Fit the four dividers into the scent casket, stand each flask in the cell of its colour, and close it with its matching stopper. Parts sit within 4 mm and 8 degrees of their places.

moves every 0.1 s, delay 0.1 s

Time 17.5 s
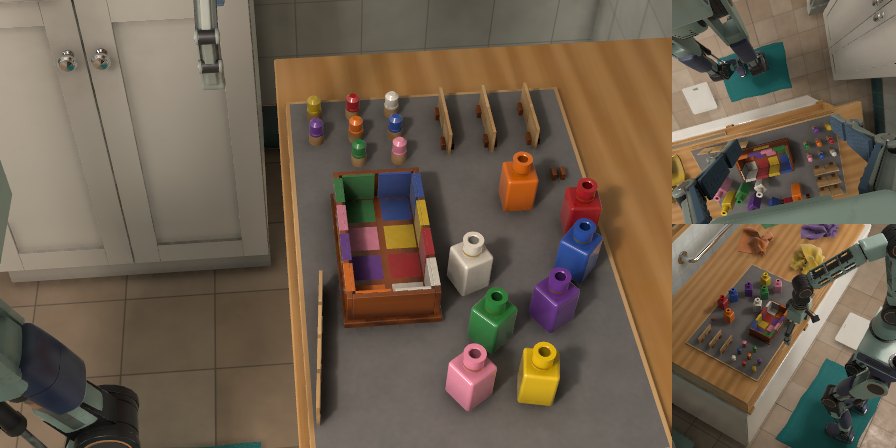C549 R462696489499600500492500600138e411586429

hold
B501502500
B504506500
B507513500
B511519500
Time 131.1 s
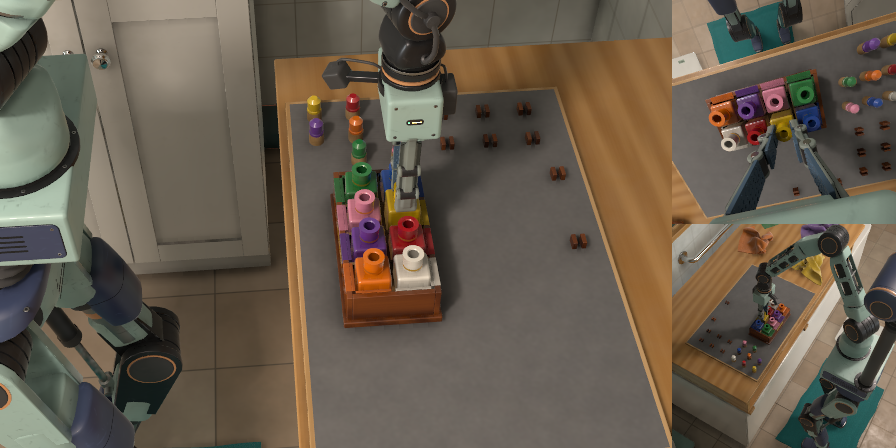C549 R518733468500600500491500600023e460601447

R500505500
hold
hold
R500504500500500500512
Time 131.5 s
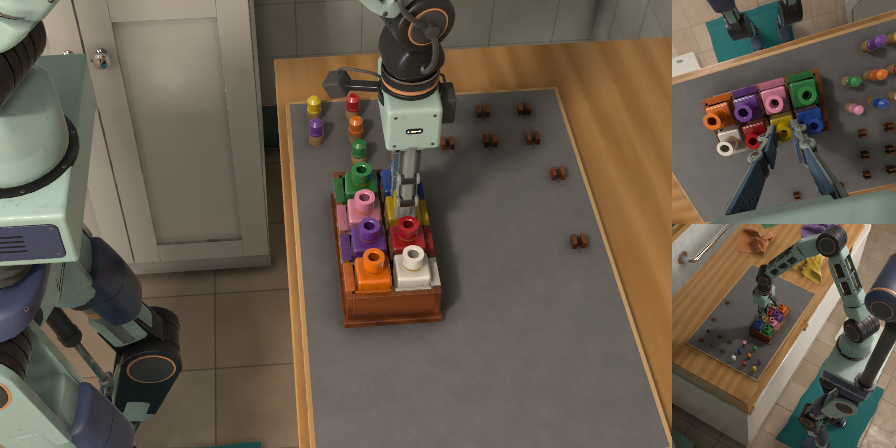C549 R518736468500600500491500600023e462602447

hold
hold
hold
R500496500500500500497
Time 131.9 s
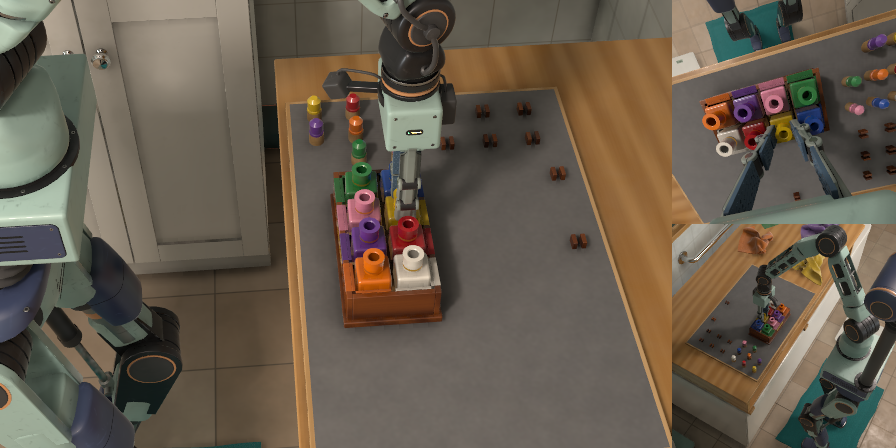C549 R518737468500600500492500600033e462602447

R499485501
R498473505
R496464512
R492469521
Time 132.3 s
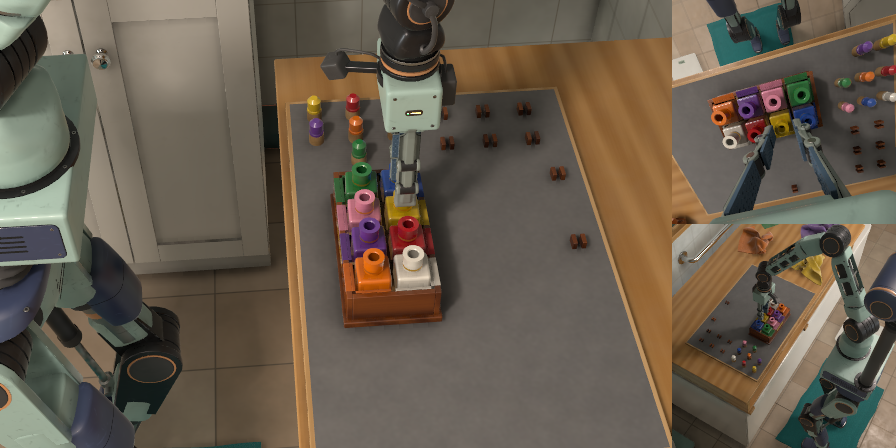C549 R517731469500600501492499600033e458599448

R488482533
R485498542
R483511548
R484521547e514508518
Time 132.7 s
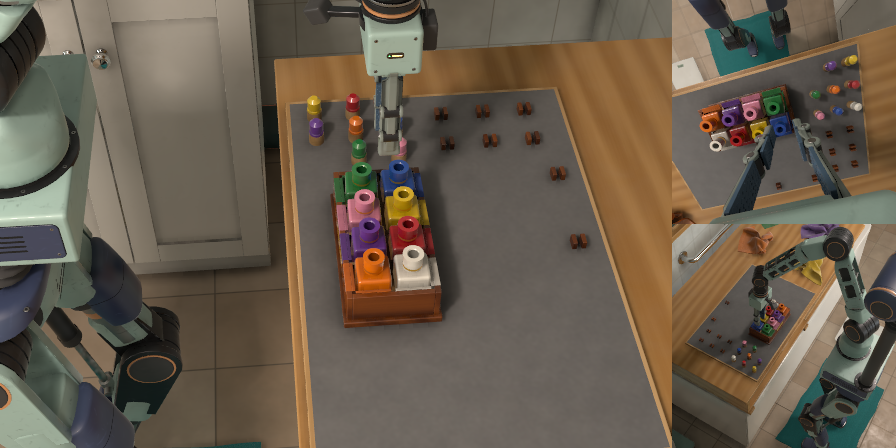C549 R512723485500600500492500600033e452595454

R485527542
R487530534
R491530523
R496525512
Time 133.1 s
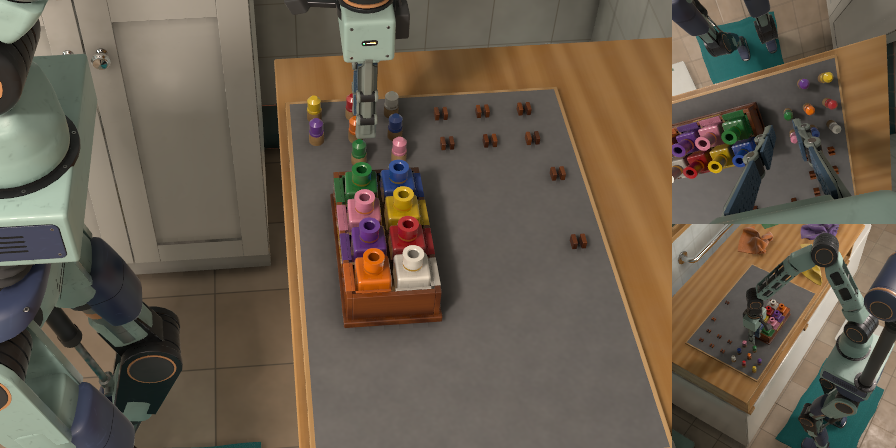C549 R506735502500600500492500600033e459599463

R499518505
R500509501
hold
R500500500
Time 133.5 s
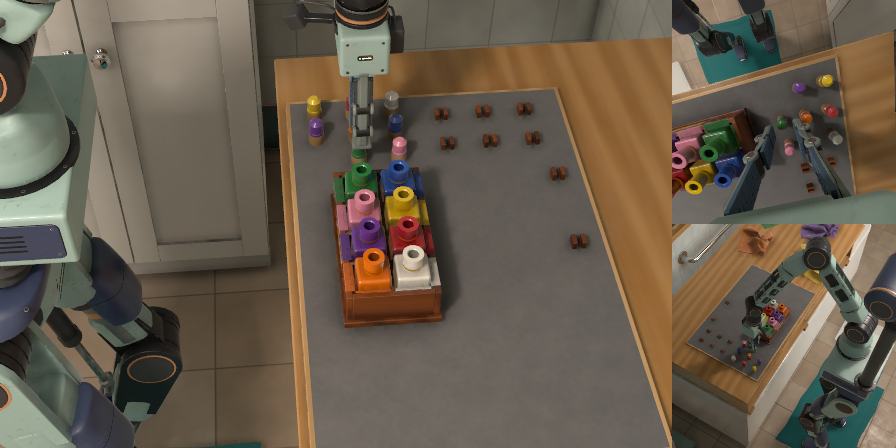C549 R505742504500600500492500600033e464603466

hold
R500500500
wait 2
R500506498
R500512497
R500515498
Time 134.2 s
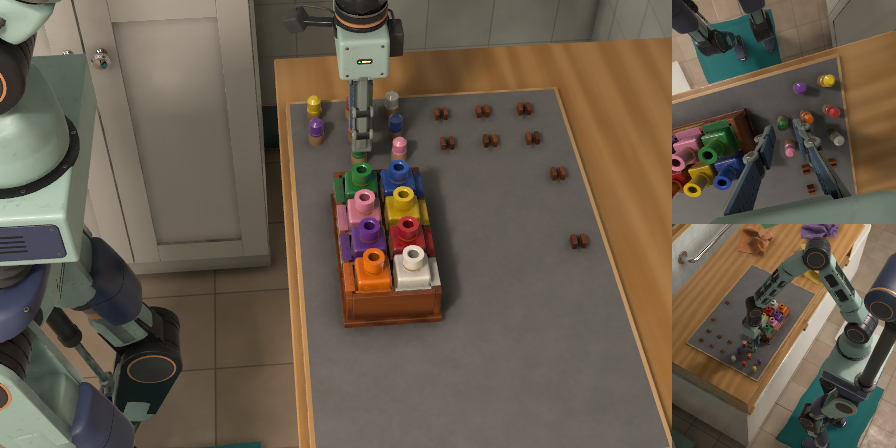C549 R505743504500600500492500600033e464604467

R499514500
R499510501
R500507500
hold
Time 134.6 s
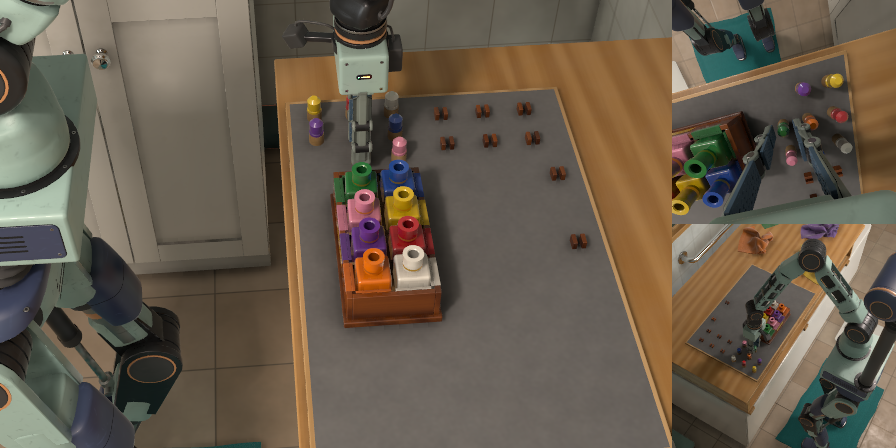C549 R505748503500600500492500600033e467606468

hold
R500499500500500500477
hold
hold
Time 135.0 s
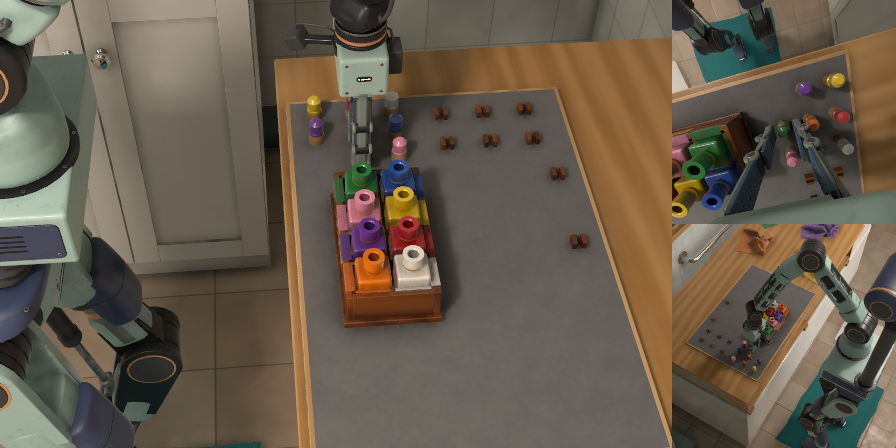C549 R505749503500600500492500600027e468607468

hold
hold
hold
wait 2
R500491500
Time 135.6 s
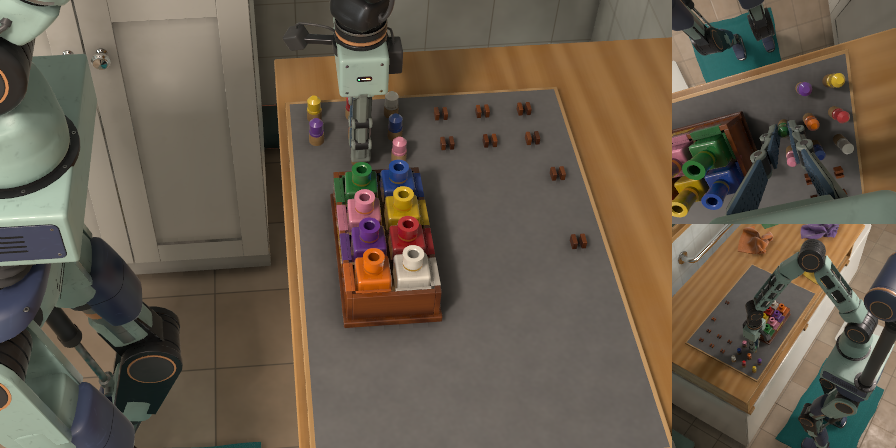C549 R505749503500600500492500600017e468607468

R500480499
R499468496
R500461491
R500460481
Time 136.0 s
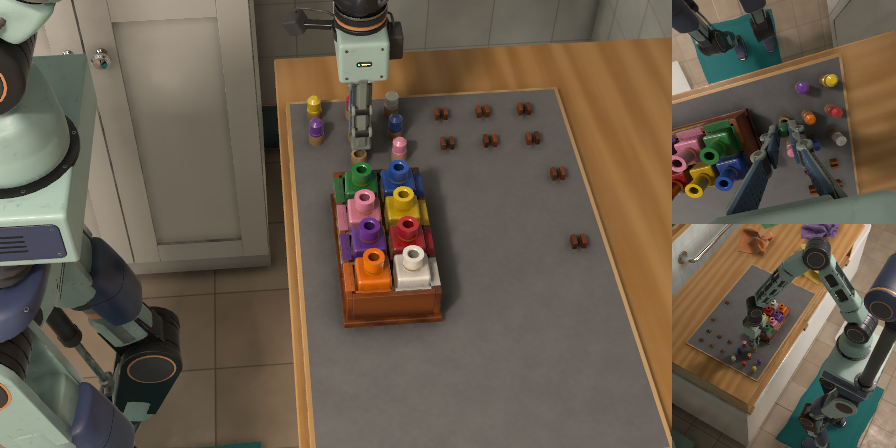C549 R505741502500600500492500600017e463602466

R500464471
R500473464
R500482461e481490480
R500489467
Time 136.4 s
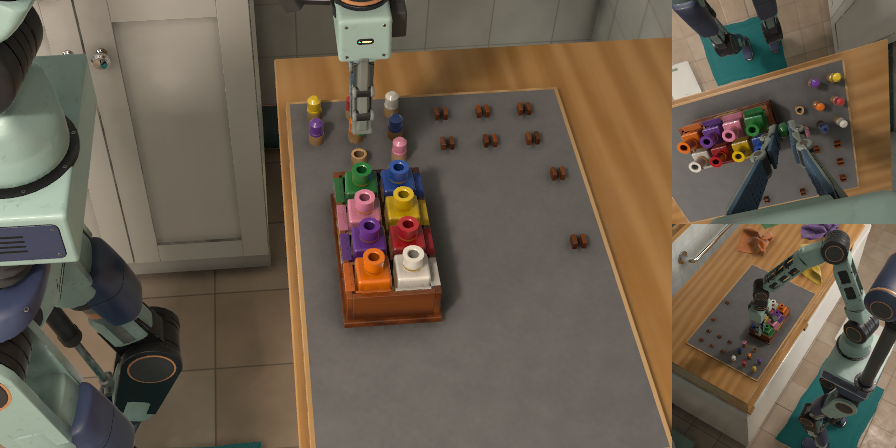C549 R505725491500600501492499600017e450594458

R501494474
R500500484
R500504492
R500504497499500500500
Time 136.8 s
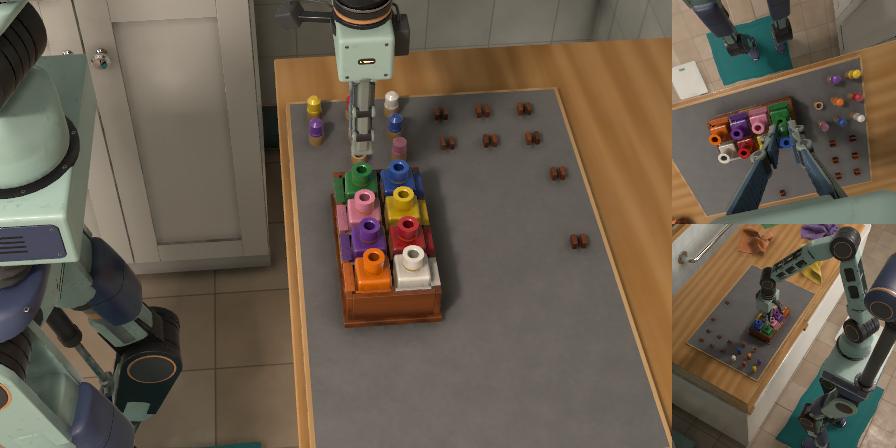C549 R505722479500600501491499600017e446592453

hold
hold
hold
hold
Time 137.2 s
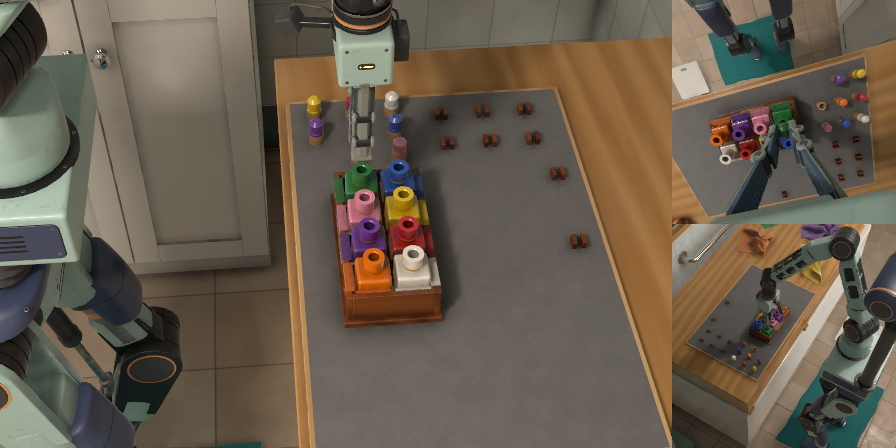C549 R505723479500600500491500600017e447592453

R501505499
R501509499
R500510499
R500508500
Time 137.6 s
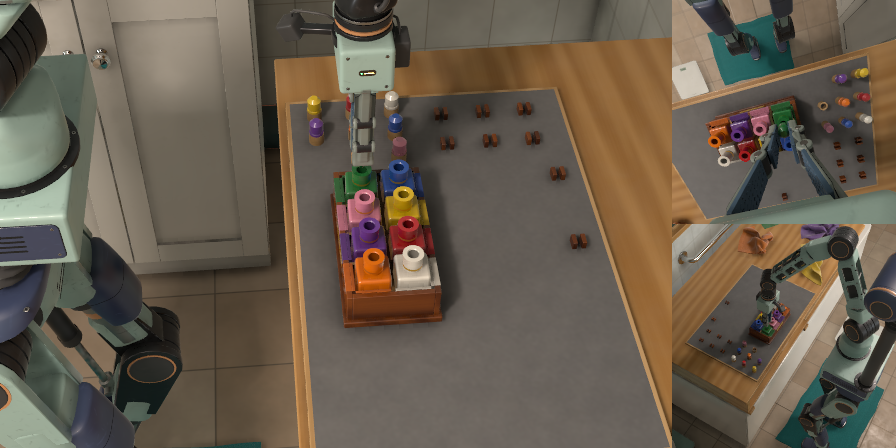C549 R505726478500600500491500600017e448593453

R500509500
R499511500
R498513500
R497515500
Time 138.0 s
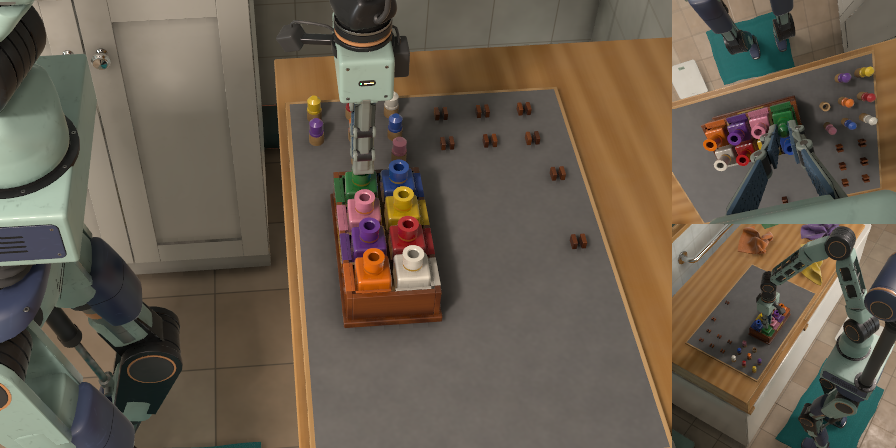C549 R505729478501600500491500600017e451594453

R496516500
R496514499
R496515499
hold
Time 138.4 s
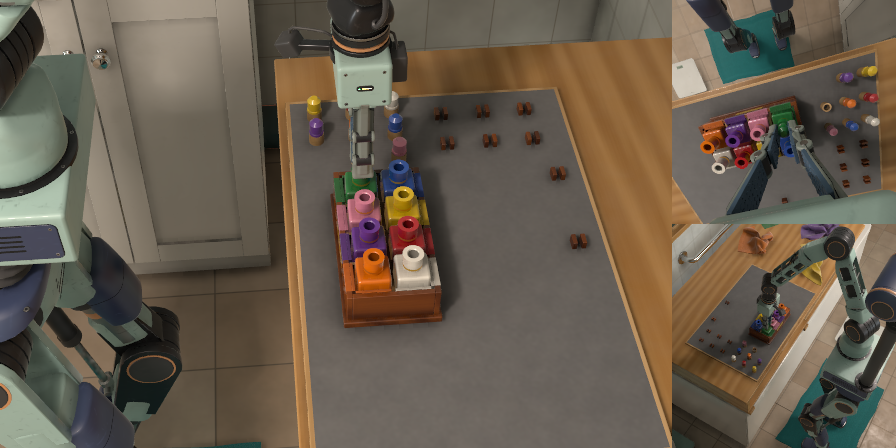C549 R505731478501600500491500600017e452595453

hold
R498509500
R499504500
R500502500
R499502500500500501512
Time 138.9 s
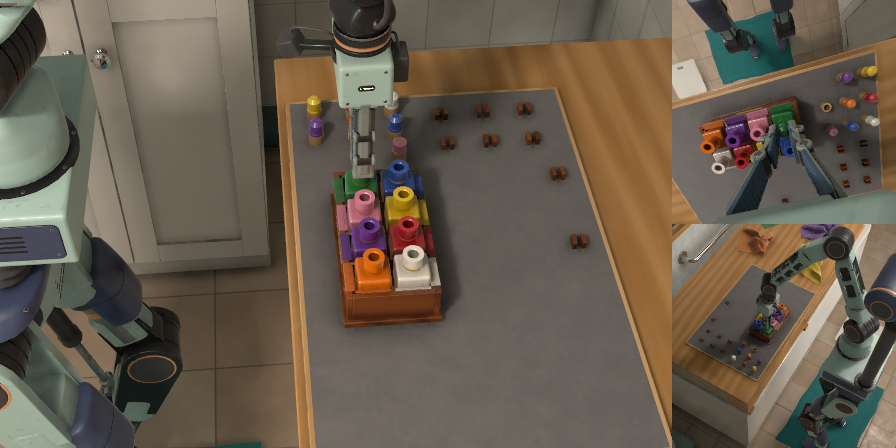C549 R505731478501600500491500600017e452595453

hold
hold
hold
R500498500
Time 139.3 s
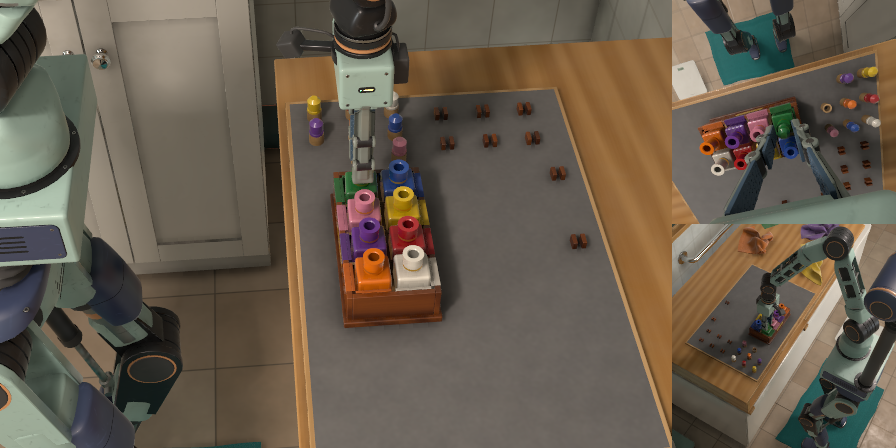C549 R505731478500600500491500600029e452595453

R500488500
R501477501
R502470504
R504469507500500500504
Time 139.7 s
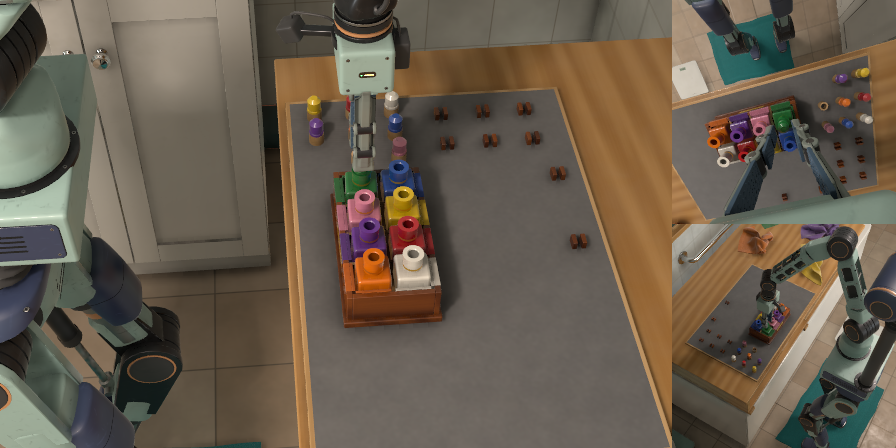C549 R505724479500600500491500600029e449593453

R506480513
R509497519
R513518526
R516532531
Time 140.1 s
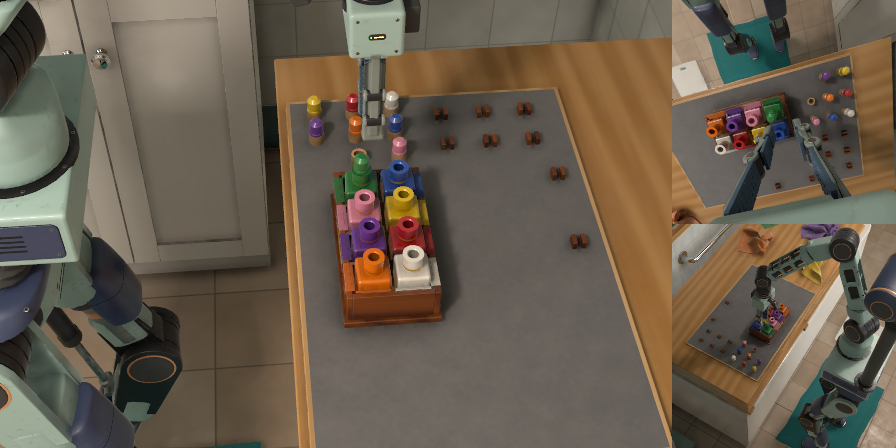C549 R509719485500600500491500600033e446592455

R516538533
R516537531e537526514
R513532527
R511526522
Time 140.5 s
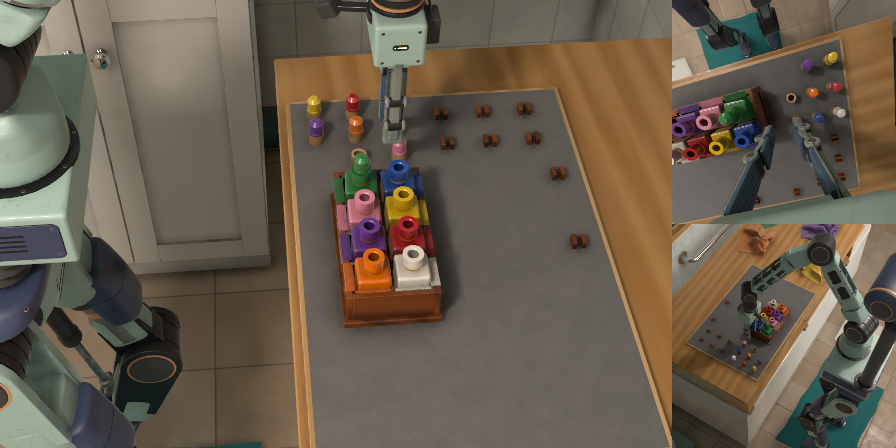C549 R515735499499600499491500600033e463602461

R507518515
R504511508
R502505503
hold
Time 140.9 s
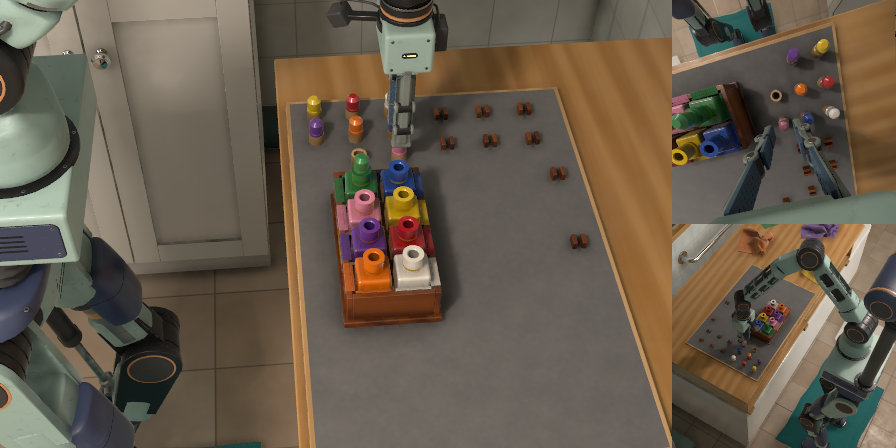C549 R518742505500600500492500600033e470609465

hold
hold
hold
R500506500
R500512499
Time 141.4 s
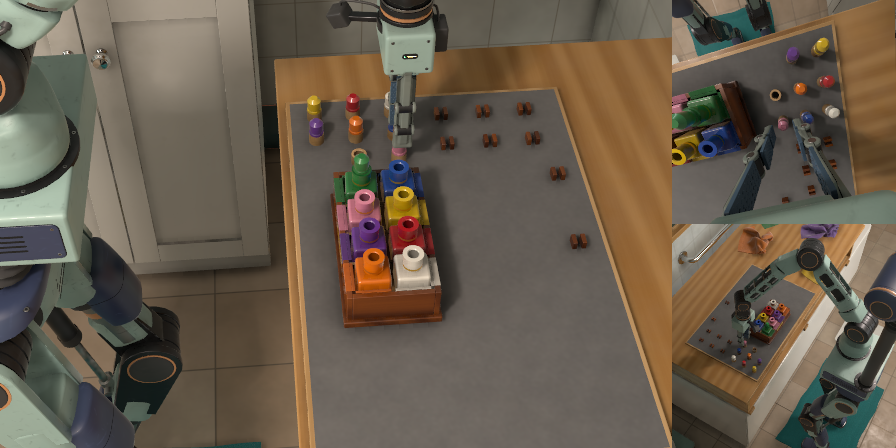C549 R518742505500600500491500600033e470609465

R500515499
R500513500
R500509500
R500506500
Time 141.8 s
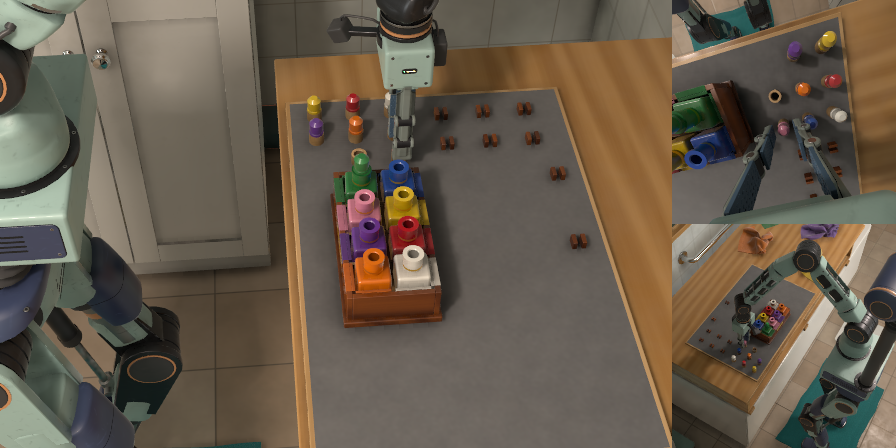C549 R518748504500600500491500600033e473612467

hold
R501501500
R501500500500500500477
R500500500
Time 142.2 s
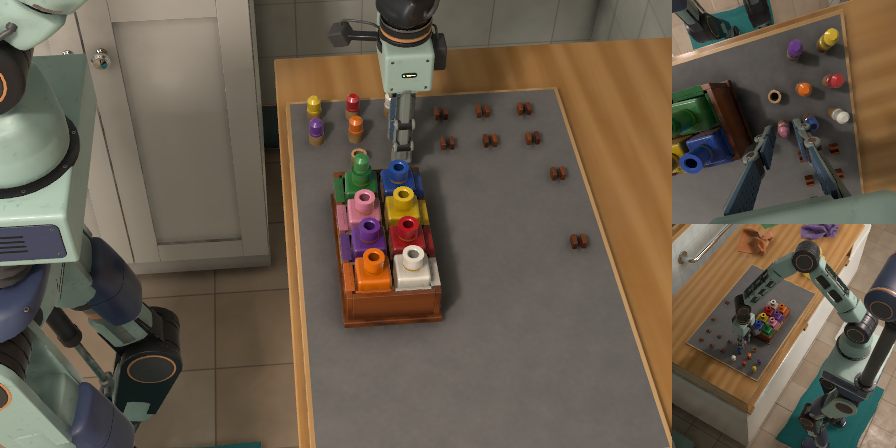C549 R518749504500600500491500600033e474613467

hold
hold
hold
hold
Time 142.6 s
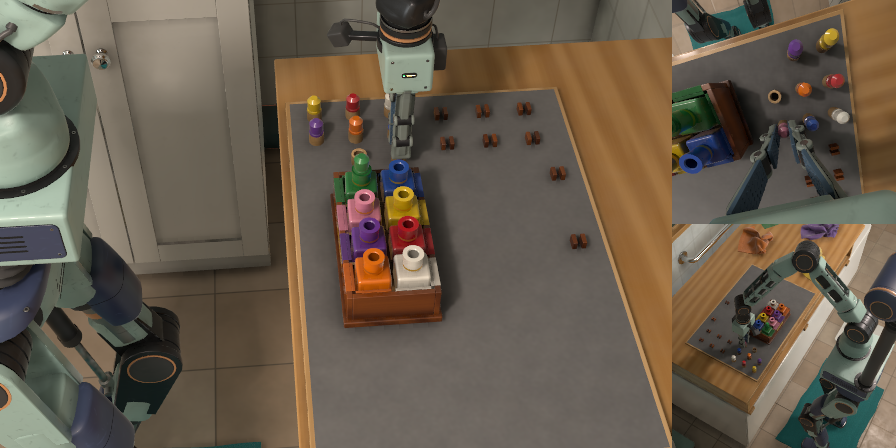C549 R518749504500600500491500600017e474613467

hold
hold
R500489500
R500476499
R498463496
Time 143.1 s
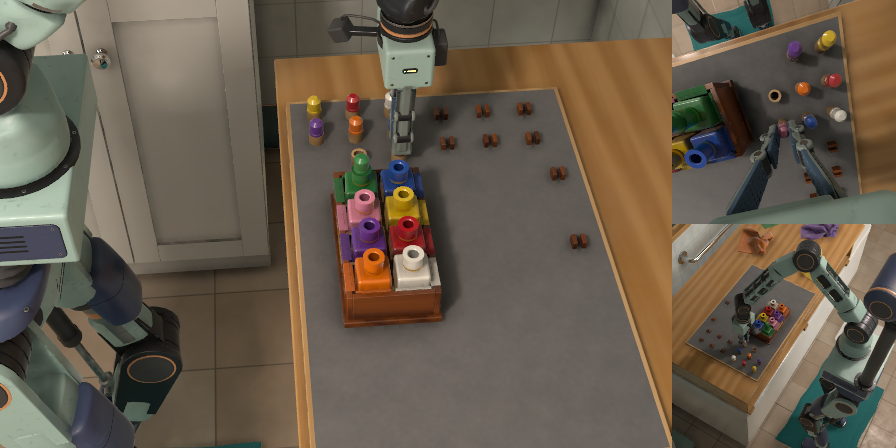C549 R519746504500600500491500600017e473612467

R497455491
R493453482
R490457473
R488468464
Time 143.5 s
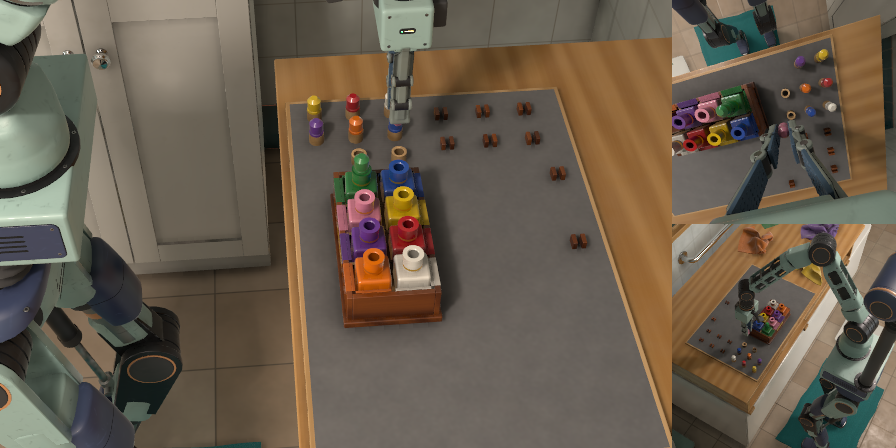C549 R516726499501600500491500600017e462601462

R486477456e469482478
R484486453
R484492452
R486496459
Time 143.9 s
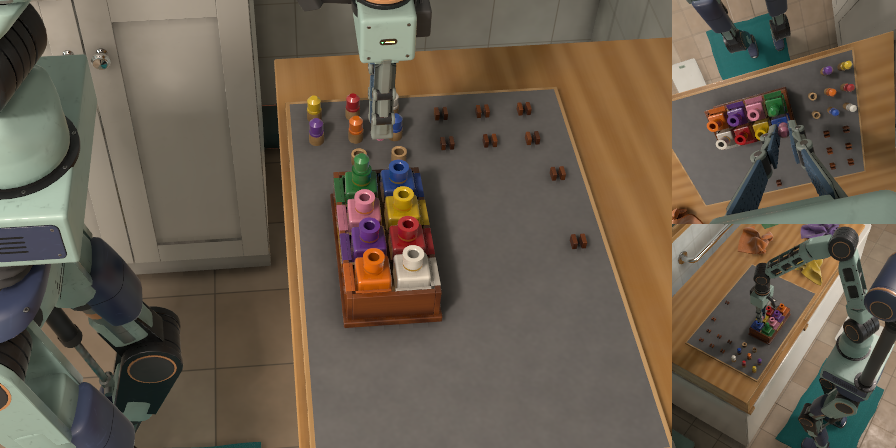C549 R510717479500600501491500600017e448593453

R489499468
R493502479
R497505489
hold
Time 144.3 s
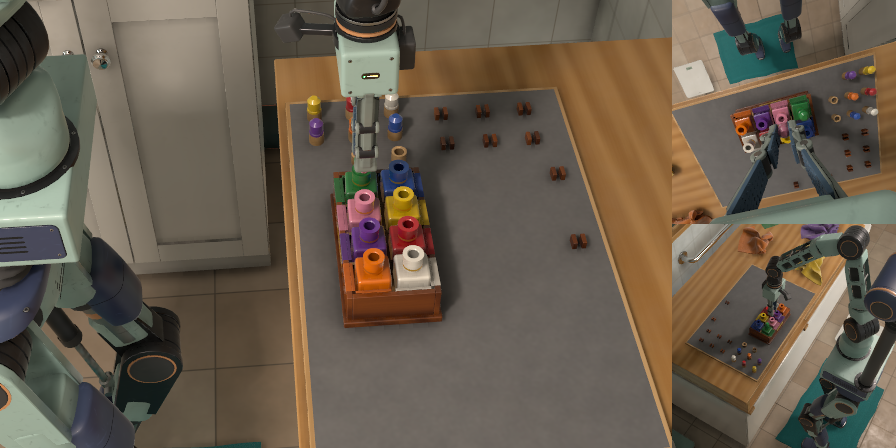C549 R505717467500600500491500600017e441590450

hold
hold
hold
hold
R501508500
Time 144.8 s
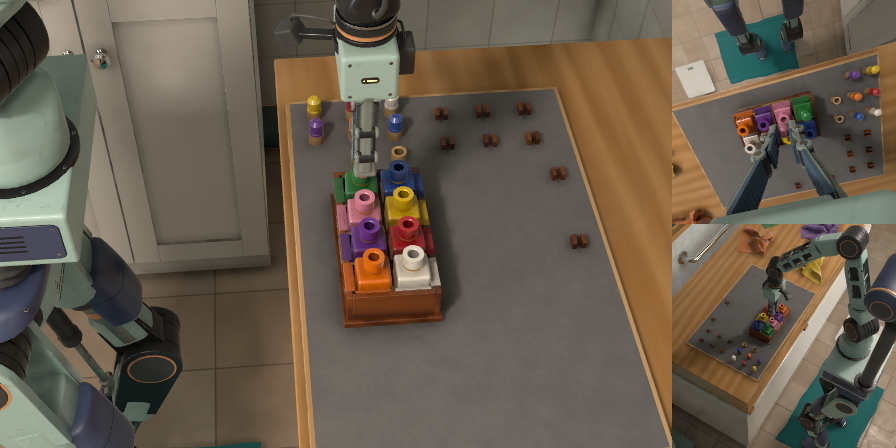C549 R505718467500600500491500600017e441590449

R501515500
R501518500
R501517500
R500514500
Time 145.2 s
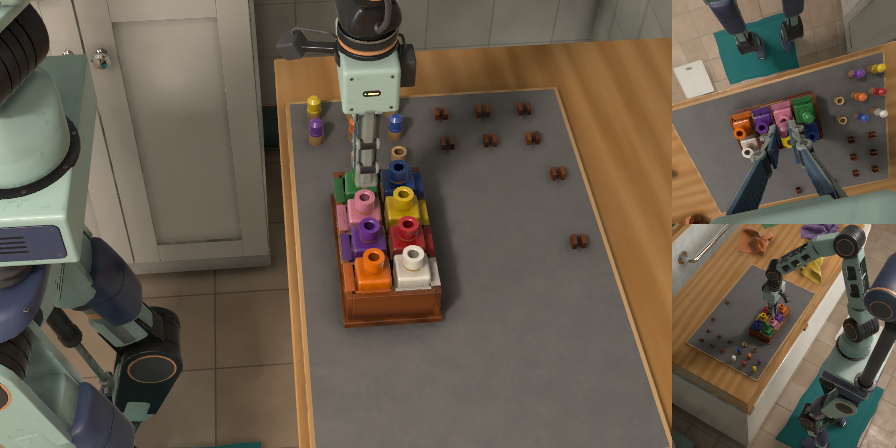C549 R506723467500600500491500600017e445592449

R500510500
R500509500
R500510500
R499514500
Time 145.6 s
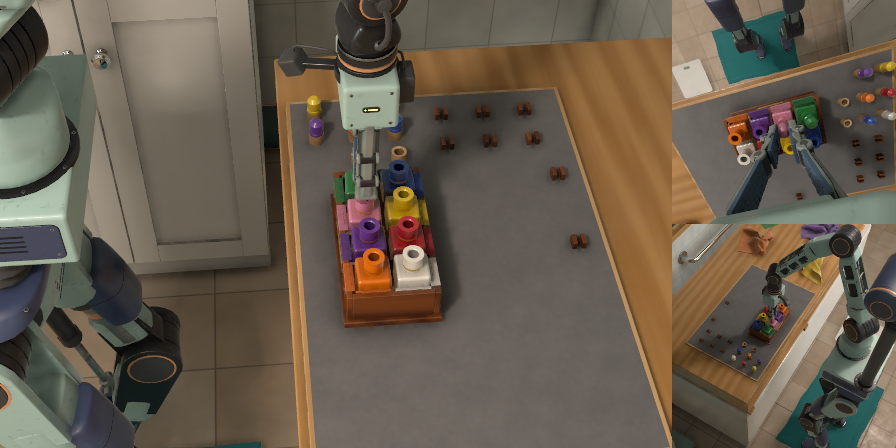C549 R506728467500600500491500600017e449594448

R497517500
R497518500
R497517500
hold
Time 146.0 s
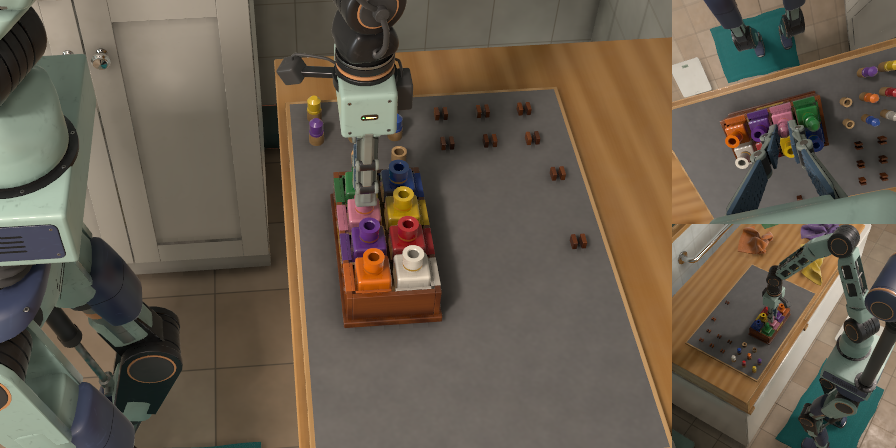C549 R506731467501600500491500600017e450595448

hold
R498510500
R499504500
R499503500
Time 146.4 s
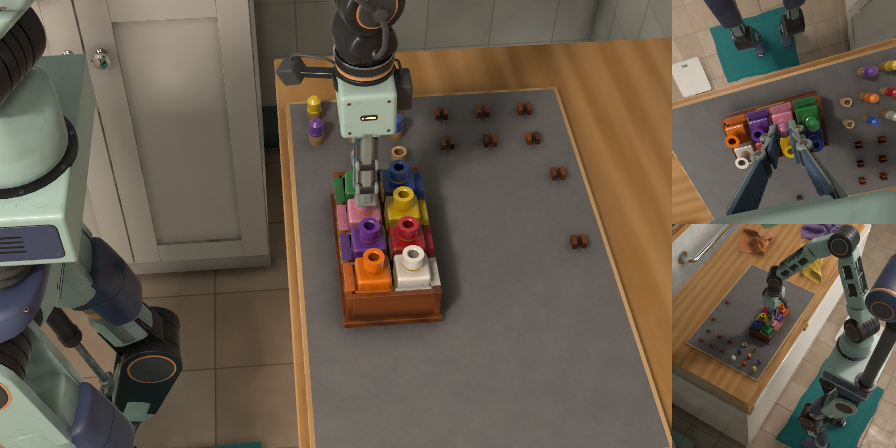C549 R506731467501600500491500600017e450595448

R499502500500500501512
hold
hold
hold
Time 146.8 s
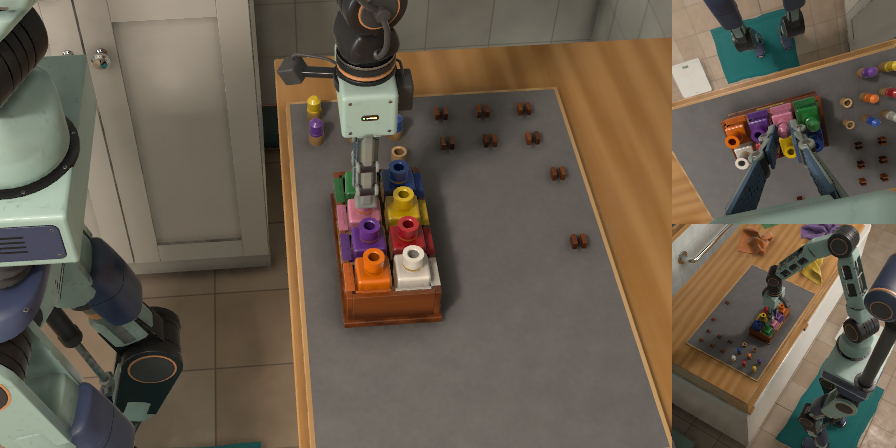C549 R506731467500600500491500600027e450595448

R500497500
R500488500
R500479502
R500471509
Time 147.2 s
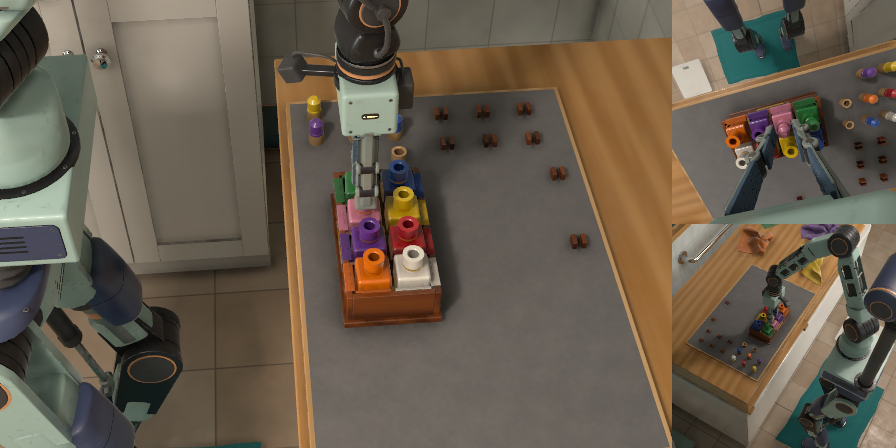C549 R506729467500600500491500600029e449594448

R499469518500500500504
R499478531
R498492542e504501509
R498506548e515506510
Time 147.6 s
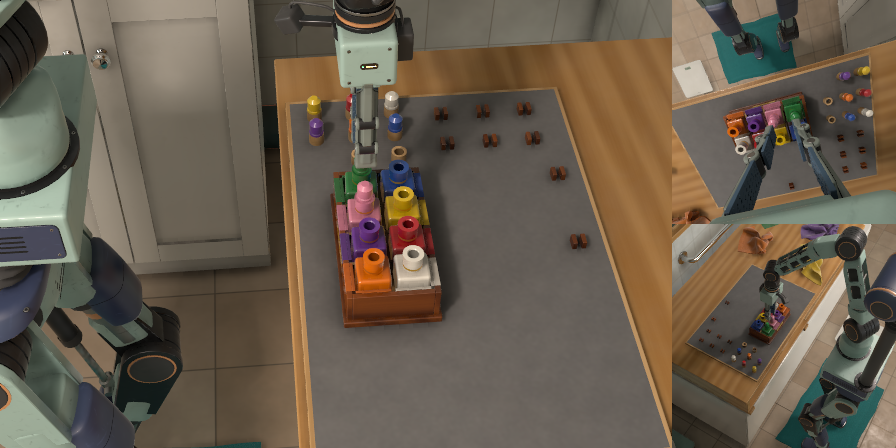C549 R505717474500600500491500600033e442590452

R498515550
R498521549
R498524548
R498528544
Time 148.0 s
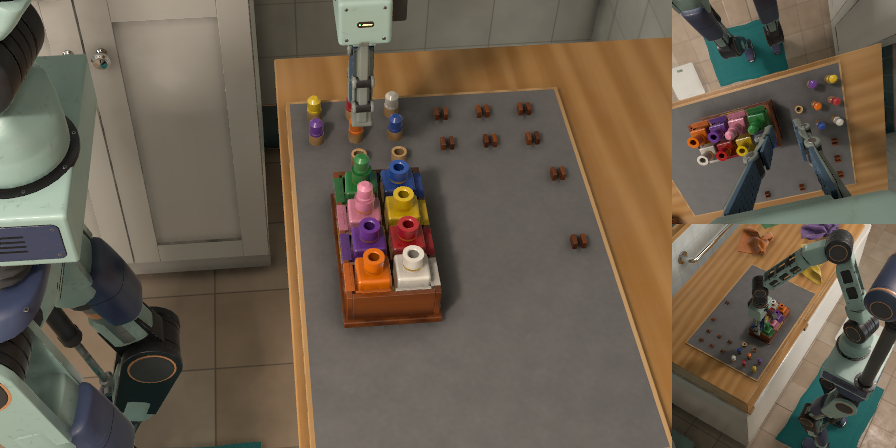C549 R505722496500600499491501600033e451594459

R498530538
R498531529
R499528518
R500520509
